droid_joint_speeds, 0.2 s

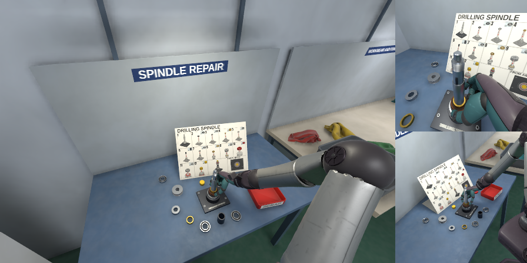R joints 32 43 31 112 68 28 -84, 500 119 85, -22 53 -82, 92 39 0, 30, tips 15 15 124, 16 77 125, 7 44 74, -10 40 66, -21 39 60. Torso joints 663. Base. Camera 30 160 765, 81 7 -58, 8 -100 0

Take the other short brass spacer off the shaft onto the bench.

[-0.01, 0.00, 0.00, -0.01, 0.00, 0.00, 0.01, 0.73, 0.000, 0.008, 0.000, 0.000, -0.008, 0.000, 0.000, 0.000, 0.000, 0.000, 0.000, 0.000, 0.000, 0.000, 0.000, 0.000, 0.000, 0.000, 0.00]
